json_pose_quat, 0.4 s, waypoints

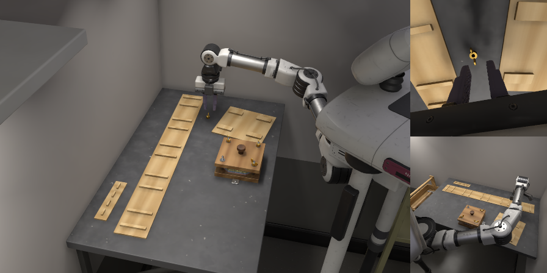R 841 -14 61, -1 1 -100, -77 -64 1, 25. Base. Camera -222 960 987, 60 -53 -60, -66 -75 1
{"arm": {"position": [0.841, -0.014, 0.061], "rotation": [0.001, -0.905, 0.426, 0.007], "gripper": 0.025}, "base": [0.000, 0.000, 0.000]}

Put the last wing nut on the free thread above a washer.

{"arm": {"position": [0.850, -0.015, 0.059], "rotation": [0.001, -0.907, 0.421, 0.000]}}
